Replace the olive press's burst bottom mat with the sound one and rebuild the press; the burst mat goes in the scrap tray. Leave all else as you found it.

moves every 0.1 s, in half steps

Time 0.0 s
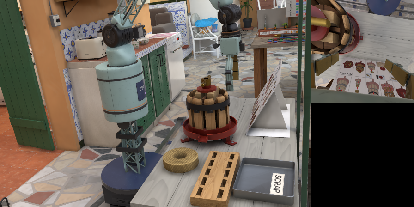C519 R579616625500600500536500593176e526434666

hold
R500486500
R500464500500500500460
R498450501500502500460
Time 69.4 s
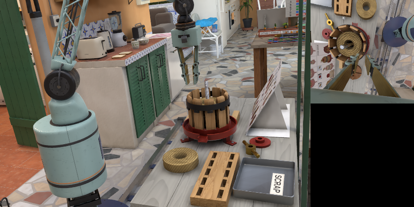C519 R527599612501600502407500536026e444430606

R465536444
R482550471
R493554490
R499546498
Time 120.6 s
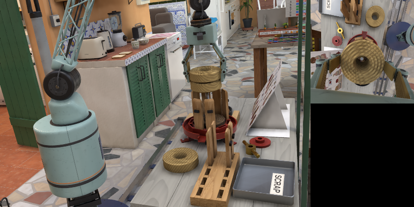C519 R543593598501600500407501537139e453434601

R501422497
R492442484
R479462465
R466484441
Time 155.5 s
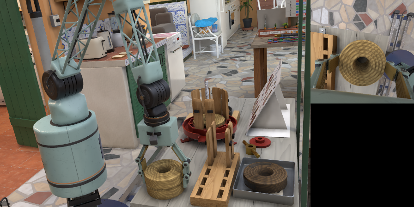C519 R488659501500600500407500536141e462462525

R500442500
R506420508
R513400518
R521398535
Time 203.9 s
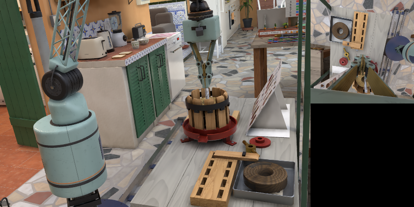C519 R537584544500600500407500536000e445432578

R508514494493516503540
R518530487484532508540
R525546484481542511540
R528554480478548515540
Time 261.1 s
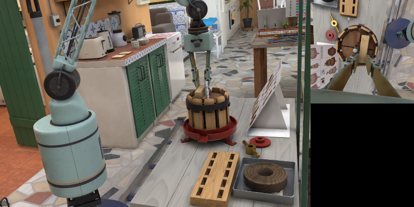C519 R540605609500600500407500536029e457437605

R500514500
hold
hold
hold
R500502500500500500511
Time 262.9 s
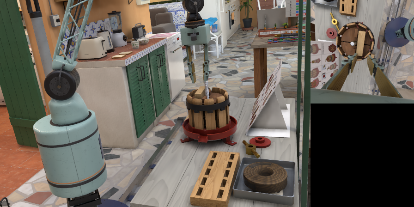C519 R538597617500600500407500536043e451434608

R473484597
R470504600
R473534592
R475560583
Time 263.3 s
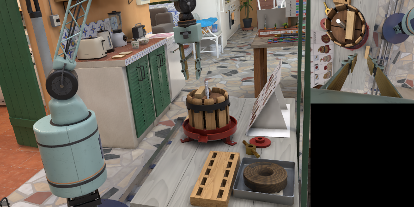C519 R531600638501600498407501536043e448433618

R480584567
R484598551
R488608536
R492614526
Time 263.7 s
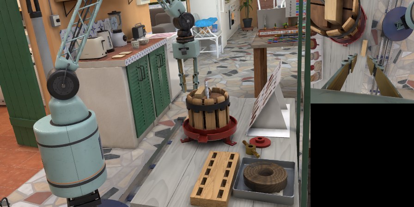C519 R528622649500600499407500536043e461441628

R494608516
R497594508
R497576504
R498554501
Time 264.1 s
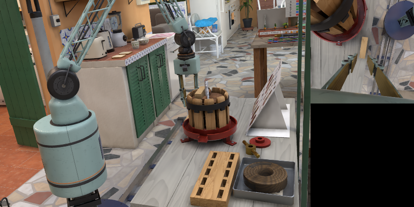C519 R527642651499600500407499536043e475451634

R499530498
hold
hold
hold
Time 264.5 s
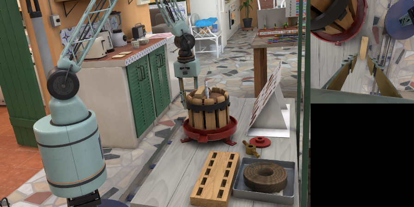C519 R527644651500600500407500536043e478453634

R500502500
hold
hold
R498518501
R496536502
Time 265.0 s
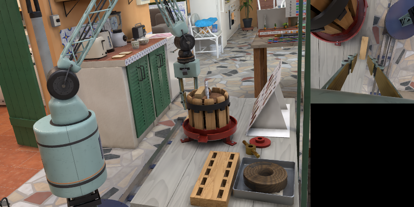C519 R527645651500600500407500536043e479454635

R498542501
R498536501
R500530500
R500522500
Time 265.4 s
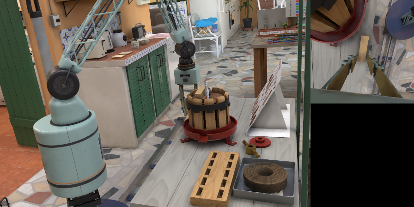C519 R527654651500600500407500536043e485460637

R500510500
hold
R500500500
R500500500500502500475
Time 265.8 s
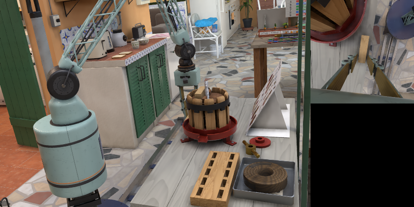C519 R527655651500600500407500536043e486461637

hold
hold
hold
hold
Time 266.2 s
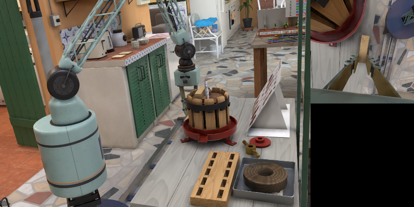C519 R527655651500600500407500537029e486461637

hold
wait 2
R500472500
R500440500
R501408497
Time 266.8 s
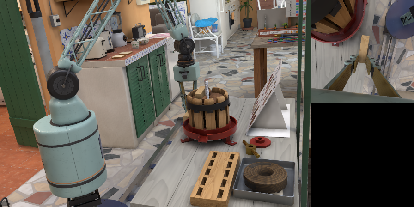C519 R527646651501600500407500537029e481456636

R505392496
R506382493
R510382489
R517386483
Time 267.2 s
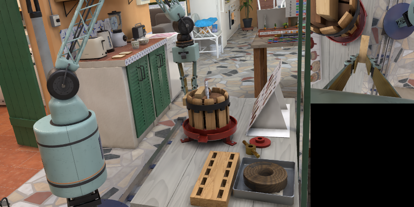C519 R529621649501600501407501537029e463442628

R520386477
R528388471
R533392462
R541402452
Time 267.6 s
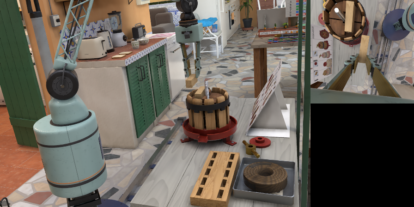C519 R535596642500600501407500537029e450434620

R549410444
R557424433
R563438422
R569462412
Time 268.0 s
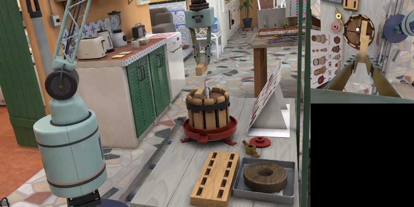C519 R548580627499600502407499537029e448432613

R569484408
R563512409
R550530414
R529548431
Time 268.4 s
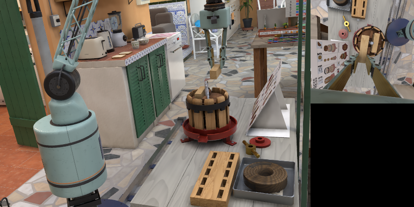C519 R560583608498600502407498537029e459437605

R508556452
R484558475496498495500
R465554492
R464544504
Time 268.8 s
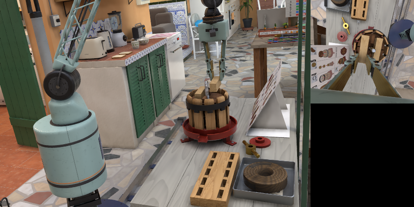C519 R556596603501600501407500536029e462439602

R474534506
R486534504
R496540502
R500538500
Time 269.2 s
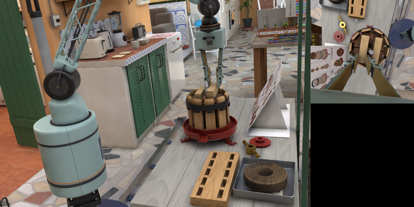C519 R554604604500600500407500536029e464440603

R500528500
R500512500
hold
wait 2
R500502500500500500511
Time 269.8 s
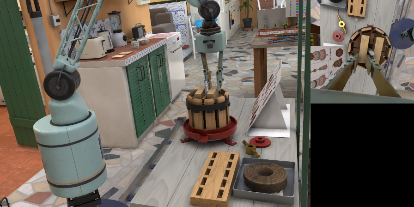C519 R553606604500600500407500536029e466442603

hold
R500502500
R500500500
hold
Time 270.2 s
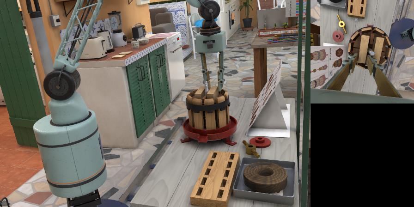C519 R553607604500600500407500536040e467442603

hold
R500494500500500500518
R500470500
R502442499
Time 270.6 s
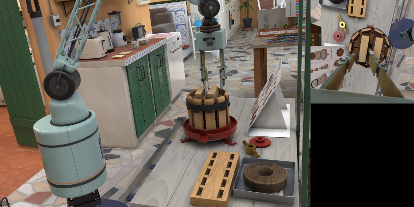C519 R554602604500600500407500536058e465441603

R507420492
R517414483
R529430473
R541462461
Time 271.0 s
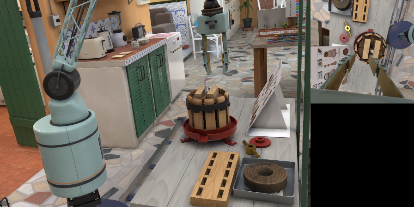C519 R558585600501600500407501536058e458437601

R557504447
R566532438
R572560433
R569578435
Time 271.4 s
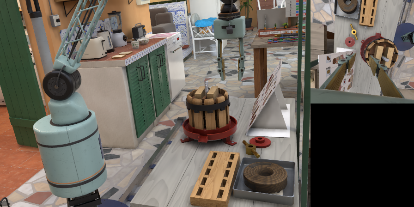C519 R573594587499600501407498536058e471445595

R564590439
R558596444
R553602449
R549606453
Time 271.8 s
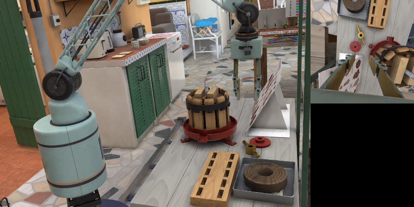C519 R585615575498600501407498536058e490460588

R546608456
R539610462
R528604471
R519594480
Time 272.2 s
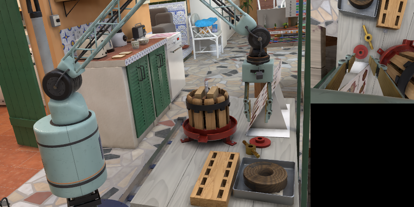C519 R593638568498600501407498536058e504475582

R512570488
R506548493
R499522498
hold
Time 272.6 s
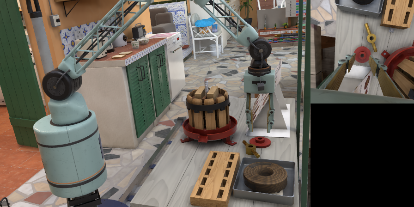C519 R594647567499600501407499536058e509482581

hold
hold
hold
hold
R500520500
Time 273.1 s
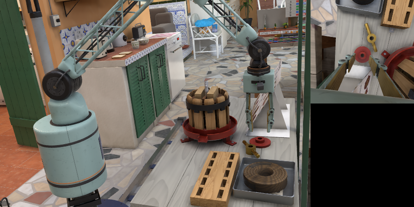C519 R594646567500600500407500536058e509481581

R498540501
R498550501
R498542501
R500534500
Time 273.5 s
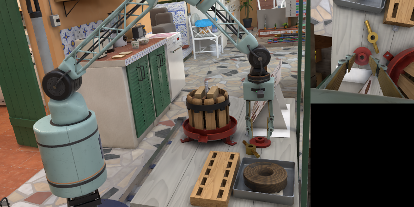C519 R594656567500600500407500536058e512486580

R500524500
R500512500
hold
hold
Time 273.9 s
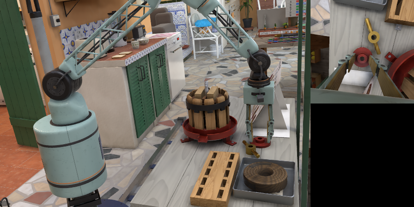C519 R594659567500600500407500536058e514488580

R500500500500500500470
hold
hold
hold
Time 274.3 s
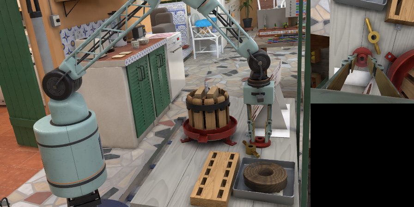C519 R594659567500600500407500536039e514488580

hold
hold
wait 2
R500472500
R500442500
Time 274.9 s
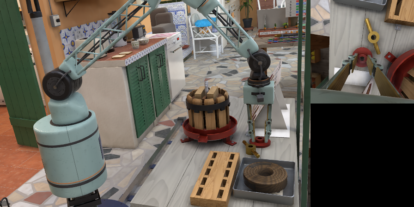C519 R594658567500600500407500536039e513487580

R496406502
R494388505
R486380509
R484382512
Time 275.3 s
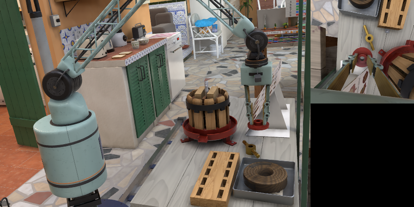C519 R592635568501600500407501536039e502473582

R475388516
R466388522
R457392527
R451398532
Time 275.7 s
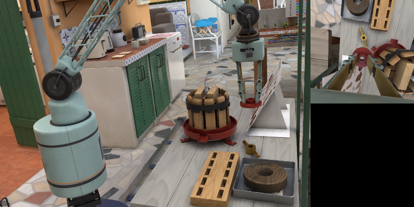C519 R585611572501600500407501536039e488458587

R441406539
R433414545
R425424548
R419434553
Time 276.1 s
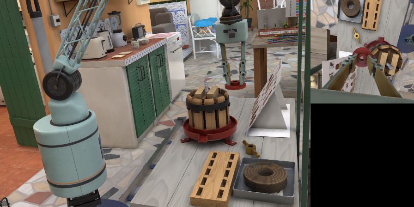C519 R570593581502600500407502536039e470444593

R413446559
R410460558
R417478554
R429496547
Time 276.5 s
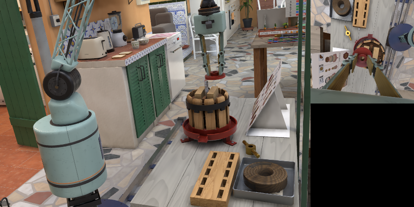C519 R551584594502600499407502536039e452434599

R451510532
R471514518
R490510507
hold
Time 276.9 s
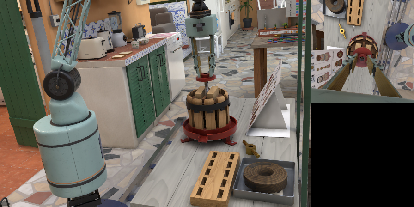C519 R544587598500600500407500536039e448432600

R500498500
hold
hold
hold
R500510500
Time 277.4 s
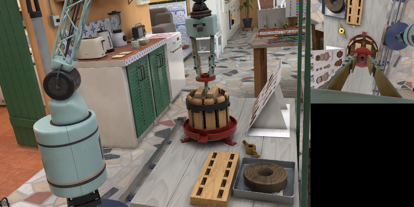C519 R544587598500600500407500536039e449432600

R500524500
R501530502
R498526501
R500524500
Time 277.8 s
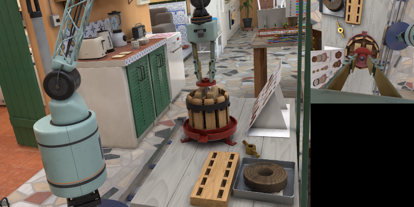C519 R544594598500600500407500536039e453434600

R500524500
R498524501
R498522501
R500512500
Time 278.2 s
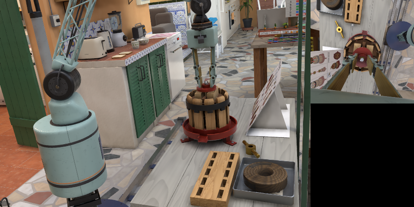C519 R544600598500600500407500536039e456436600

hold
hold
R500496500
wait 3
R500500500500500500512
hold
hold
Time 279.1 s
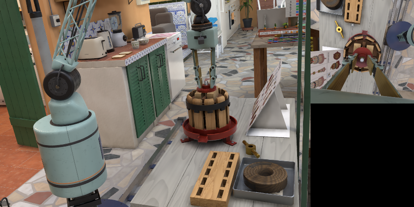C519 R544600598500600500407500536046e456436600

hold
hold
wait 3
R500490500500500500507
R500464500
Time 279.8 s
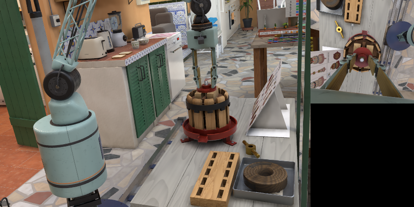C519 R544599598500600500407500536052e456436600

R504442494
R513436481
R527448463501498502500
R537470443499496503500
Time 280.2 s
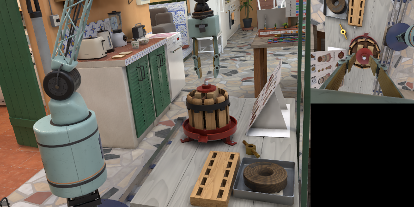C519 R547586594501600500407500535058e450433599

R551500425498494501500
R559530415500494500500
R561550409500494500500
R560568412497492499500
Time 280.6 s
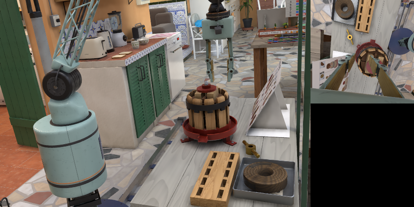C519 R559591577499600501405499531058e463440590

R555578419496492497500
R550588423
R547594430496496497500
R542602438496494495500
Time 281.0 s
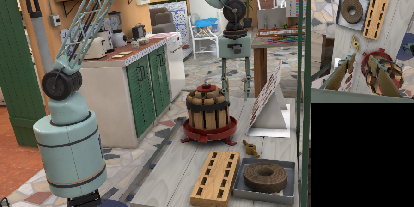C519 R570609560498600502404497527058e480453580

R536608445496496495500
R530614455497498495500
R525614464497498495500
R515604475
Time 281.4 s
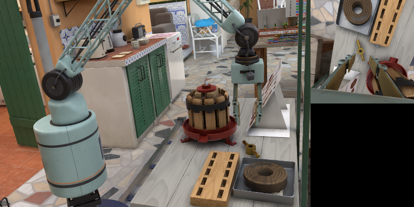C519 R578633551498600501403498524058e495468572

R508590485496498495500
R504566494
R501540497
R498518501
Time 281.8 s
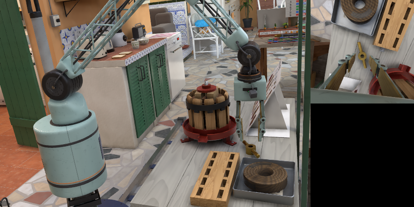C519 R579647548499600500403499524058e502476569

R500506500499500498500
R500500500
R500500500
hold
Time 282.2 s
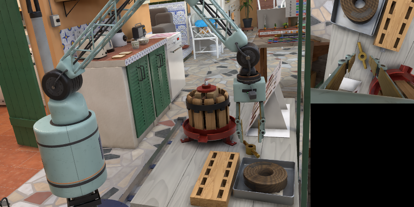C519 R579648548500600500403500524058e502476569

hold
R499520503
R497540504
R499548503
